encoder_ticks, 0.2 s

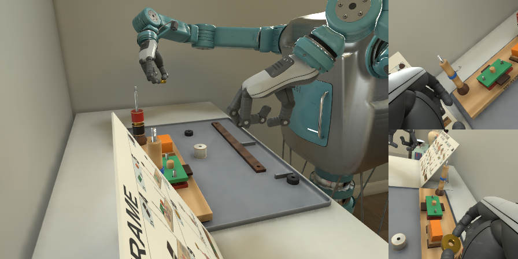R joints 102 39 -76 75 118 -73 -12, 570 -133 201, -34 24 -91, 58 82 0, 13, tips 18 27 107, 18 65 108, 6 45 65. L joints 144 79 -118 128 86 -61 47, 469 280 198, -3 -19 -98, -99 15 0, 17, tips 17 -24 106, 17 -70 107, 6 -44 74. Torso joints 210. Base. Camera 708 698 384, -26 -89 -37, -96 28 -1
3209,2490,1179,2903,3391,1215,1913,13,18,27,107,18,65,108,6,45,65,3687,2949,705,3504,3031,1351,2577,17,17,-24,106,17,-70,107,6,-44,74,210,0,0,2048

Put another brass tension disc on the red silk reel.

3241,2408,1173,2776,3347,1234,1970,0,18,30,105,19,59,106,6,45,63,3687,2949,705,3504,3032,1351,2577,18,17,-24,106,17,-70,108,6,-44,74,211,0,0,2048
